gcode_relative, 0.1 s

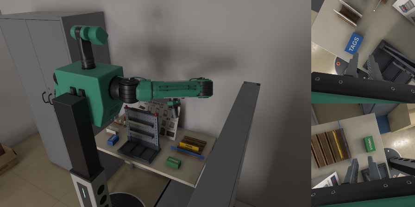R 458 -344 351, -27 -30 -91, -96 11 25, 22. L 362 178 246, 16 3 -99, 40 -91 4, 22. Base. Camera -706 -856 1149, 76 44 -48, 49 -87 -4

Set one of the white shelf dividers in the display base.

T2 G91 G1 X3.5 Y6.8 Z-3.5 A0.6 B-0.2 C4.0 S21.6
